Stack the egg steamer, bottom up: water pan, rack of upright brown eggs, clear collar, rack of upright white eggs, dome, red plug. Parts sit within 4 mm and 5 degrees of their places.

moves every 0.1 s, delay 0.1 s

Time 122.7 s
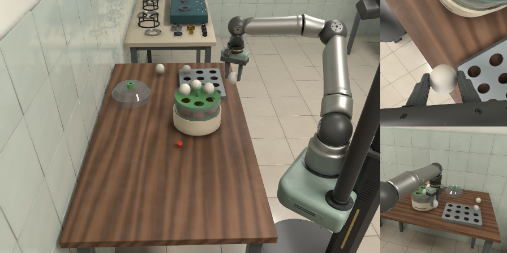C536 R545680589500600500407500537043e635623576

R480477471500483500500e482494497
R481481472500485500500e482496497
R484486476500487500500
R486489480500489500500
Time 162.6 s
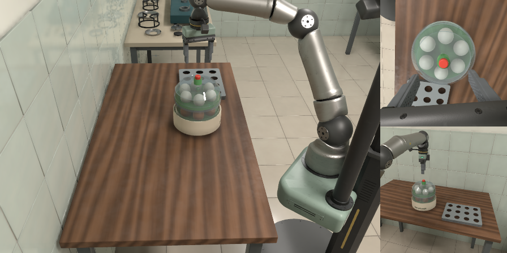C536 R507643555500600500404500470080e595603545

hold
hold
hold
hold
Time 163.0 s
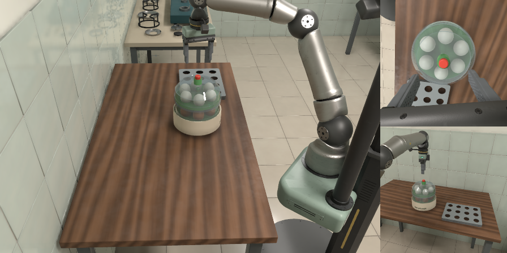C536 R507643555500600500404500470080e595603545

done
